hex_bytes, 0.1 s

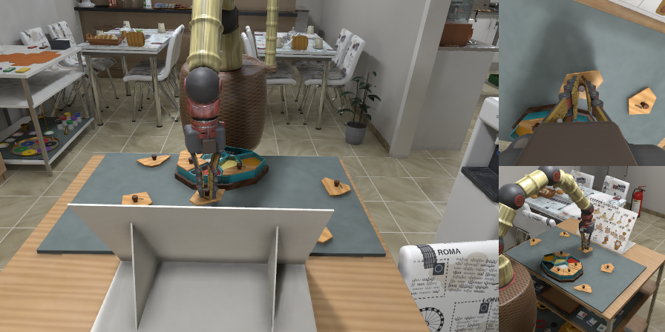R -98 515 797, 0 100 0, -94 0 -33, 13. Base. Camera 599, 1 48 87, 100 -3 0

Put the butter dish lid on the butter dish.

76A7BD78C7FE8059F3FFD800800800
